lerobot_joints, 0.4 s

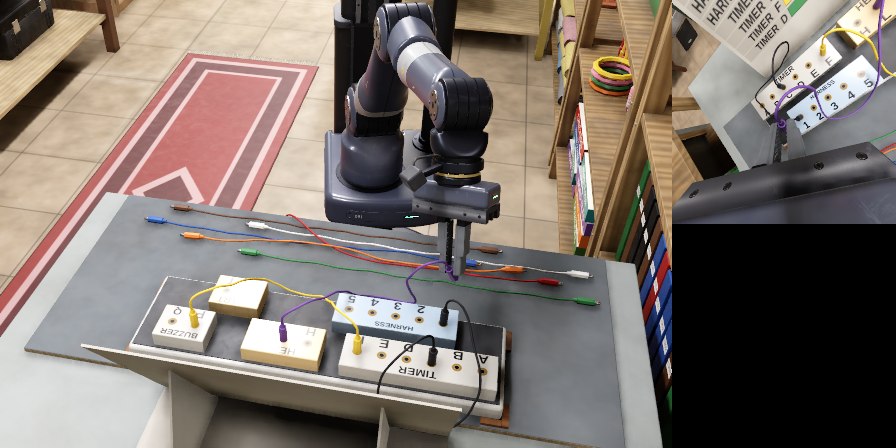R joints -7 43 32 -3 81 43, 706 70 311, 39 0 -92, -54 -81 -23, 11. Torso joints 297. Base. Camera 1468 -109 1022, -77 2 -64, 2 100 1
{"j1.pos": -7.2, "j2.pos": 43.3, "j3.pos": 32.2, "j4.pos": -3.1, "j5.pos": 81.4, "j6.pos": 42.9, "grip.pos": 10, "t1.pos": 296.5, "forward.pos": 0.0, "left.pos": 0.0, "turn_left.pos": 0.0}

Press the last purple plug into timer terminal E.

{"j1.pos": -1.6, "j2.pos": 40.3, "j3.pos": 43.2, "j4.pos": -10.5, "j5.pos": 58.5, "j6.pos": 22.1, "grip.pos": 0, "t1.pos": 296.5, "forward.pos": 0.0, "left.pos": 0.0, "turn_left.pos": 0.0}
